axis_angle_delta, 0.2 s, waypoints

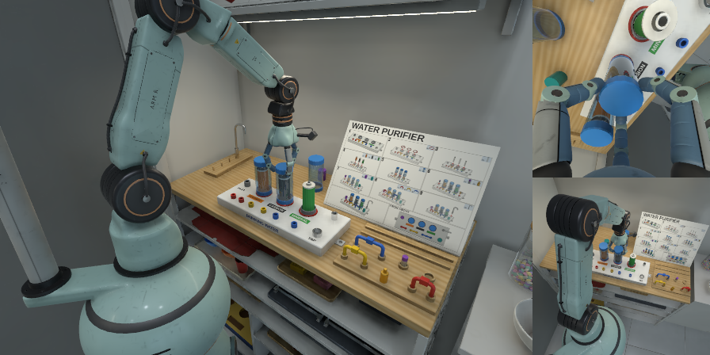R 230 -367 162, 0 0 -100, -62 79 0, 51, tips 0 -34 146, 29 17 146, -29 16 146. Base. Camera -599 -226 591, 87 -9 -48, -13 -99 -5

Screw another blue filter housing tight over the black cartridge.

position: 0.0 0.0 0.2; rotation: -0.47 -0.30 0.83 0.1; gripper: 3.6; thumb: 0.0 1.6 -0.6; index: -1.8 -1.2 -0.8; middle: 1.8 -1.3 -0.8
base: 0.0 0.0 0.0
